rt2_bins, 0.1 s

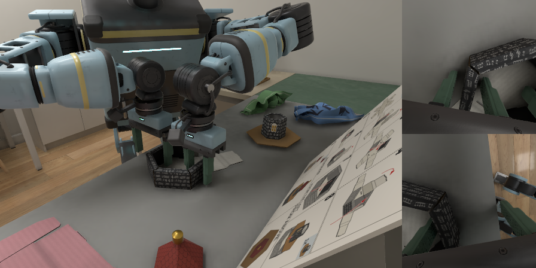R 361 -64 15, -3 -2 -100, -86 -51 3, 100. L 497 12 17, 0 0 -100, -87 -48 0, 39. Base. Camera 919 -150 337, -84 33 -44, 38 93 -1

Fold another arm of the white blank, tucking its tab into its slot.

0 128 128 130 128 128 128 23 128 128 132 128 128 128 163 128 128 128
